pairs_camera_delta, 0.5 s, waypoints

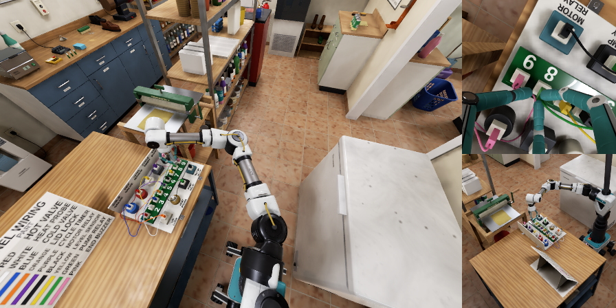R -342 49 949, -1 57 82, -31 78 -54, 10, tips 0 -17 199, 8 4 200, -8 4 200. Base. Head -71 56. Camera 900, 0 -56 -83

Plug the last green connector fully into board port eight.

position x=+1 y=+11 z=+16 grip=+1 index index_x=+0 index_y=+2 index_z=+0 middle middle_x=+1 middle_y=+2 middle_z=-1 | base forward=+0 left=+0 turn_left=+0.0
